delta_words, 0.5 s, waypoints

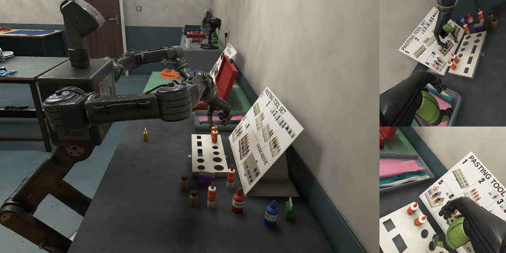R 127 477 1008, -1 100 1, 92 1 39, 43, tips 15 18 125, 24 76 126, 6 76 125, -10 40 66, -21 39 59. L 10 446 1239, 1 100 0, -79 1 61, 43, tips 15 -17 124, 23 -76 126, 7 -76 126, -10 -40 66, -21 -39 60. Base. Camera 620, 1 44 90, 100 -2 0

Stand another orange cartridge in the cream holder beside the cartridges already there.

R right 24 up 2 near 199 tipaway 1 cw 9 open 1t500500500i500500500m500500501r500500500l500500499 L right 0 open 1t500500500m500500500r500500500l500500500 B500500500
